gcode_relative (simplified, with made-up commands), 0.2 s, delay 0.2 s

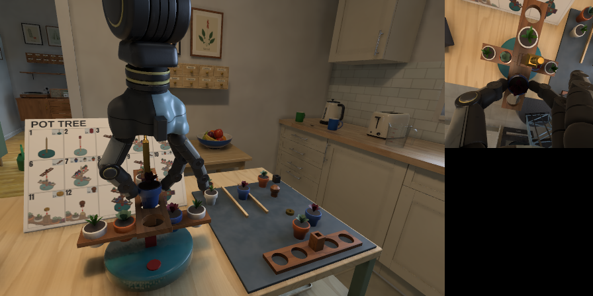R 655 263 210, 21 -5 -98, -9 -100 3, 38, tips 0 -33 176, 30 108 171, 0 28 178, -30 94 177. Camera 285 389 399, 75 -59 -29, -60 -80 5

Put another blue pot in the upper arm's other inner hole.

G91 G1 X-0.1 Y-0.1 Z-6.0 A0.0 B0.0 C0.0 S23.5
M100 (index) 0.0 1.1 -1.1
M100 (middle) 0.0 1.5 0.4
M100 (ring) 0.0 2.3 -1.3
